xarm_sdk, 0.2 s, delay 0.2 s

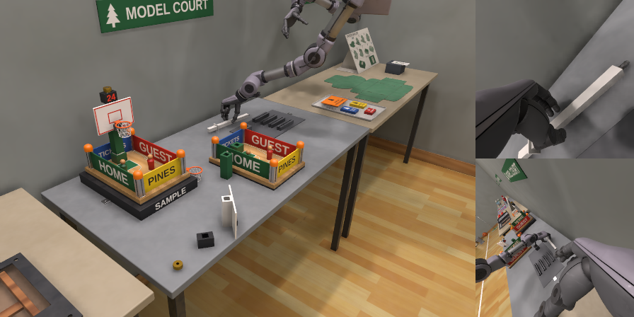R 349 -213 410, -57 67 -48, 82 38 -43, 96, tips 15 -12 123, 26 105 124, 5 106 125, -16 106 122, -40 102 103. L 573 244 31, 12 21 -97, -91 41 -2, 32, tips 15 -23 124, 22 -70 126, 5 -70 125, -11 -40 66, -27 -38 60. Base. Camera 20 1845 753, 26 -83 -49, -95 -31 1
right.set_servo_cartesian([348.9, -212.5, 409.6, -138.5, -49.8, 81.0])
right.set_gripper_position(850)
right.move_thumb(15.1, -12.1, 123.0)
right.move_index(25.9, 105.5, 124.4)
right.move_middle(5.0, 106.4, 125.3)
right.move_ring(-16.1, 106.2, 121.7)
right.move_little(-39.7, 102.0, 103.2)
left.set_servo_cartesian([572.5, 244.0, 31.3, -178.7, 13.6, -114.0])
left.set_gripper_position(279)
left.move_thumb(15.0, -23.0, 124.1)
left.move_index(22.5, -69.6, 125.7)
left.move_middle(5.0, -69.5, 125.4)
left.move_ring(-11.3, -39.9, 65.8)
left.move_little(-27.1, -37.9, 59.8)
base.move(0.0, 0.0, 0.0)

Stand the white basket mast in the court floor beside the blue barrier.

right.move_thumb(15.0, -12.0, 123.1)
right.move_index(25.9, 105.4, 124.4)
right.move_ring(-16.1, 106.2, 121.8)
left.set_servo_cartesian([573.4, 243.3, 20.4, -178.5, 13.7, -114.0])
left.set_gripper_position(172)
left.move_thumb(15.0, -27.9, 123.6)
left.move_index(22.4, -64.4, 125.2)
left.move_middle(5.0, -64.7, 124.4)
left.move_ring(-11.3, -40.0, 65.8)
left.move_little(-27.1, -37.9, 59.9)
